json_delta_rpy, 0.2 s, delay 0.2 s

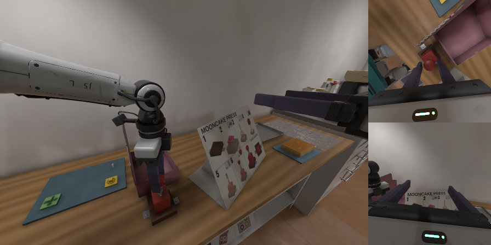R 453 -255 385, 90 43 -7, 43 -90 -4, 128. L 435 58 139, 0 0 -100, 100 -9 1, 50. Base. Camera 162 -5 457, 91 -5 -42, -6 -100 0

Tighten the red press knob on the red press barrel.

{"left": {"grip": 0.25}}
